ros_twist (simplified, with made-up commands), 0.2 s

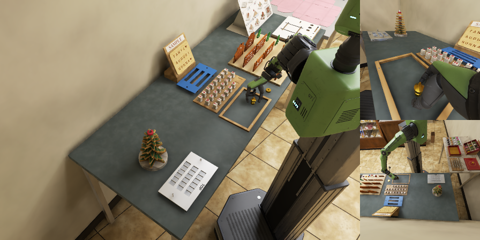R -38 -493 24, 11 41 -90, 97 -25 0, 30, tips 15 16 124, 15 78 125, 6 44 74, -10 40 66. Base. Camera 654 496 1159, -17 -63 -76, -97 25 1

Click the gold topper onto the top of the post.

twist: {linear: {x: 0.002, y: -0.001, z: -0.005}, angular: {x: 0.00, y: -0.01, z: -0.02}}
gripper: {position: 0.030}
thumb: {thumb_x: 0.000, thumb_y: 0.000, thumb_z: 0.000}
index: {index_x: 0.000, index_y: 0.000, index_z: 0.000}
middle: {middle_x: 0.000, middle_y: 0.000, middle_z: 0.000}
ring: {ring_x: 0.000, ring_y: 0.000, ring_z: 0.000}
cmd_vel: {linear: {x: 0.000, y: 0.000}, angular: {z: 0.00}}
